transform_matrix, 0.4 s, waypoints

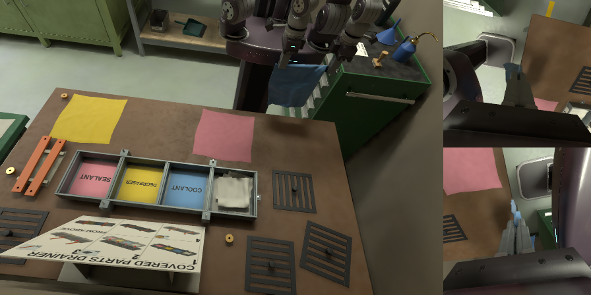R 233 12 265, 1 0 -100, -100 0 -1, 7. L 228 206 263, 0 0 -100, 100 1 0, 3. Base. Camera 991 -205 812, -53 2 -85, -9 99 8
right matrix: -0.001 -1.000 0.005 0.233 -1.000 0.001 0.003 0.012 -0.003 -0.005 -1.000 0.265; gripper: 0.007
left matrix: -0.006 1.000 -0.001 0.228 1.000 0.006 0.001 0.206 0.001 -0.001 -1.000 0.263; gripper: 0.003
base: 0.000 0.000 0.000

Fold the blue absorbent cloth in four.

right matrix: -0.001 -1.000 0.008 0.230 -1.000 0.001 0.003 0.012 -0.003 -0.008 -1.000 0.265; gripper: 0.005
left matrix: -0.006 1.000 0.001 0.225 1.000 0.006 0.001 0.206 0.001 0.001 -1.000 0.264; gripper: 0.002
base: -0.036 0.000 0.002
